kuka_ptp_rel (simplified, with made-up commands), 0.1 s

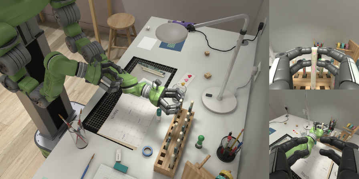R joints 3 -24 90 86 68 -114 112, 546 -98 315, 77 46 -45, 52 -86 1, 27, tips 18 -21 130, 18 21 131, -18 21 131, -18 -21 131. L joints -26 13 74 8 102 30 -26, 796 -35 197, 100 -3 -7, -3 -100 2, 9, tips 19 13 129, 18 -12 129, -18 -12 129, -18 13 130. Torso joints 518. Base. Camera 889 -673 973, -30 61 -73, 91 41 -4

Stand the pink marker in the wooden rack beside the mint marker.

R: GRIP(26.4)
L: PTP_REL {A1 0.09, A2 0.86, A3 -1.40, A4 0.25, A5 -0.47, A6 -0.20, A7 0.64}
L: GRIP(0.0)
L: SET_index({index_x 0.0, index_y 0.0, index_z -0.9})
